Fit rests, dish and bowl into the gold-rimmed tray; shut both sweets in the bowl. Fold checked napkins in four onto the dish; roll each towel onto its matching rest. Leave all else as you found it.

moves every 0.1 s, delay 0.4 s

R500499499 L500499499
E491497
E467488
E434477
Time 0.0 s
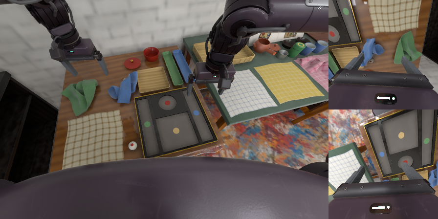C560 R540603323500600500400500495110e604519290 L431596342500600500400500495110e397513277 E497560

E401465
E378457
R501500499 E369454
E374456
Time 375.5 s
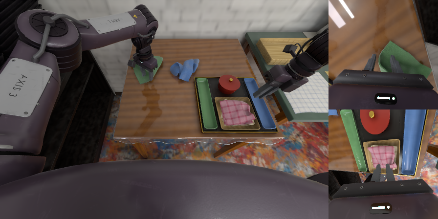C560 R593607324474597500597526500014e630537253 L479634374500600500419500558041e444544311 E500560

hold
L499501498
L499503498
L499504499
L499504498
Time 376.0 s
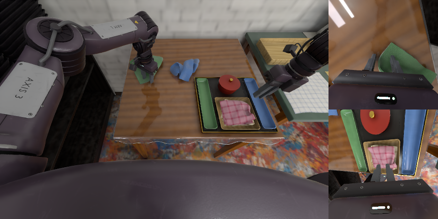C560 R593607324474597500597526500014e630537253 L479638374500600500418500558041e445546311 E500560

L499503498
hold
hold
hold
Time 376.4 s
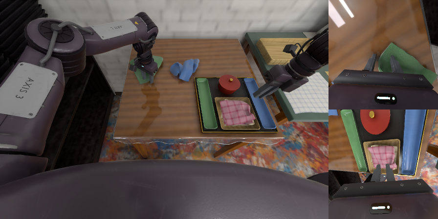C560 R593607324474597500597526500014e630537253 L479638374500600500418500558041e445547311 E500560

L499502498500500499495
hold
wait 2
L500502498499500500495
hold
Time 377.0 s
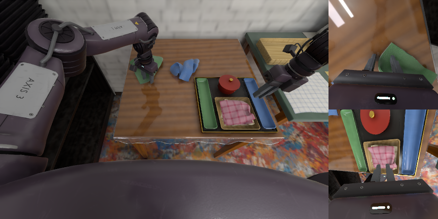C560 R593607325474597500597526500014e629537254 L479638374500600500418500558041e445547311 E500560

L500501497500500500495
L500501497500500499500
L499502498500500499495
hold
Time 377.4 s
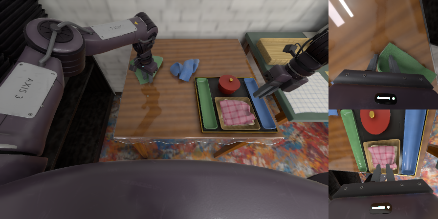C560 R593607325474597500597526500014e630537253 L479638374500600500418499557031e445547311 E500560

L500501497499500500495
hold
L500502498500500499495
L499502498500500499500
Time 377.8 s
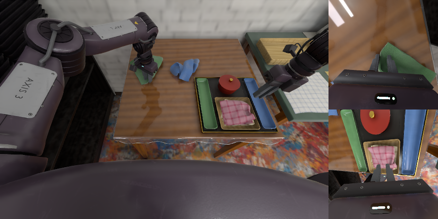C560 R593607325474597500597526500014e630537253 L479638374500600501418499557022e445547311 E500560

L499502498500500500497
hold
L500502497499501500497
hold
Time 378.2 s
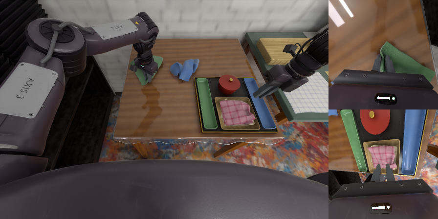C560 R593607325474597500597526500014e629537253 L479638374500600500418500557012e445547311 E500560

L499502498500500499497
hold
hold
L499502498500500500505
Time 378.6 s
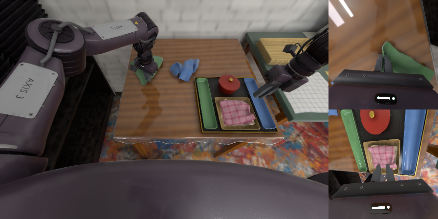C560 R593607325474597500597526500014e630537253 L480638374500600500418499557004e445547311 E500560

hold
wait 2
L499501498
hold
L499502498
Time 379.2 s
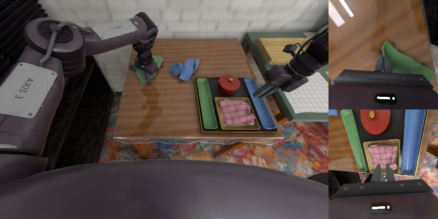C560 R593607325474597500597526500014e630537253 L479638374500600501418500557003e445547311 E500560

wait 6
R496496500499503502521 L499493499
R492494500498507505500 L499483499
R489491500497510508500 L499472500
R487489500496512510500 L499464501500501500500e506480498
R486489500495512510500 L500461501501502499500e502473496
R485489500495512510500 L500462499502503498500
R485489501494513510500 L499463498503504498500
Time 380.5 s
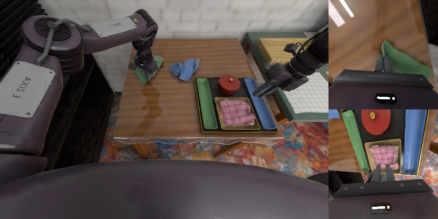C560 R591606325471596500595529495014e630537253 L479635374500600500418500557003e444545311 E500560

R485490501493513510500 L499463498504505498500e490476493
R486491501493512510500 L499462498504506498500e491474491
R487491501493512509500 L500462498504506497500e492477491
R487491502492512509500 L500463497504505497500
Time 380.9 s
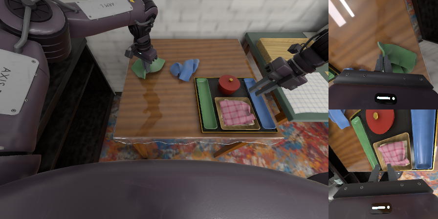C560 R586602325456590500587542475030e630539252 L480619375501600502420500560003e442534309 E500560

R486492502491512509500 L500463496505506498500
R486492502491511509500 L500463494505507498500
R486492502491511510500 L500464489505508497500e487477486
R487492501490511509500 L500466484505509497500e483476483
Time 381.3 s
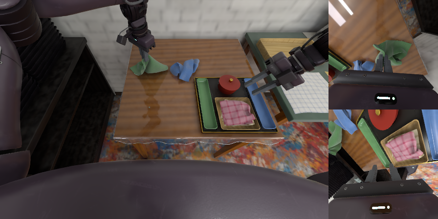C560 R580598326444583500574550454035e630540252 L480603375505600508425498566003e437523306 E500560

R487492501490511509500 L500467481505510497500e481482483
R486492502490510509500 L500468480505511497500
R486492502489509509500 L500468480506511498500
R486492502489509509500 L500468481506511498500
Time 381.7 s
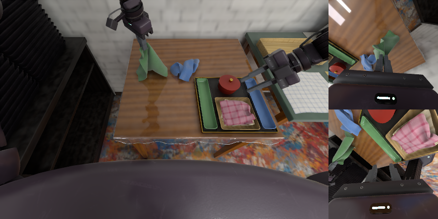C560 R573594328431572499554551433035e631541251 L480585371511598516433495574003e428511298 E500560

R486494502489509509500 L500468481506510498500
R486495503488509509500 L500468480506510498500
R485495504488509509500 L500468479506511499500
R485495504488508509500 L500470477506511499500e486490481
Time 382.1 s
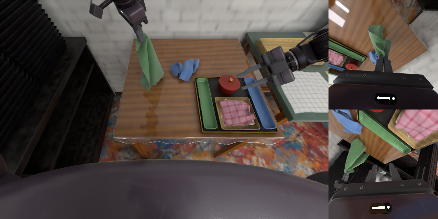C560 R569591329423564499539546420035e631542252 L481572364517596522444491582003e420506292 E500560

R485496503487507509500 L501472474506512499500
R484497503487507508500 L501477471506514499500
R484497504487507508500 L500483469507515499500
R484497504487507509500 L500485468507515499500
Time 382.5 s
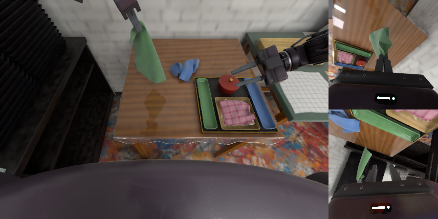C560 R562589331415553500521534408035e631544251 L481559356523593527458484589003e412502284 E500560

R485497504487506508500 L501486468506515499500
R489497503489504507500 L501488474505512500500
R492497502493503505500 L501492482503508500500e492500490
R496499501497502502500 L500496491502504500500
